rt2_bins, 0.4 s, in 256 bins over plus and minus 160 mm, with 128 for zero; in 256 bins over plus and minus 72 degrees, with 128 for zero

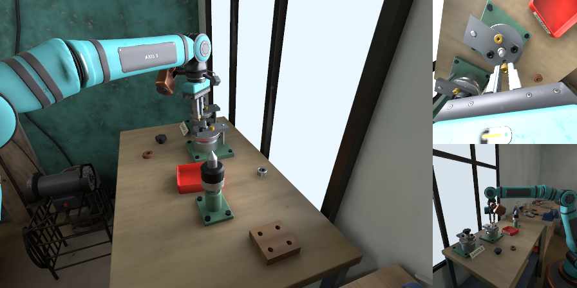R 461 649 136, 0 0 -100, -35 -94 0, 15. Camera 602 -97 437, -9 87 -49, 100 9 -1

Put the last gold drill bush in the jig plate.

0 128 128 128 128 128 128 254
